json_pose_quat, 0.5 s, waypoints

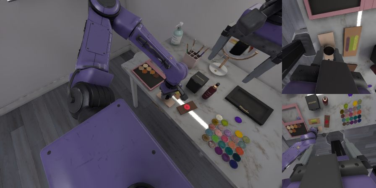R 418 73 373, 0 0 -100, 0 -100 0, 94. L 396 200 33, 0 0 -100, 94 -34 0, 35. Camera 91 52 599, 31 39 -87, 78 -62 0
{"right": {"position": [0.418, 0.073, 0.373], "rotation": [0.000, -1.000, 0.000, 0.000], "gripper": 0.094}, "left": {"position": [0.396, 0.200, 0.033], "rotation": [0.001, 0.818, 0.575, 0.000], "gripper": 0.035}}

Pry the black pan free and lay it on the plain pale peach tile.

{"right": {"position": [0.417, 0.073, 0.373]}, "left": {"position": [0.396, 0.200, 0.026], "rotation": [0.000, 0.820, 0.572, 0.000], "gripper": 0.029}}
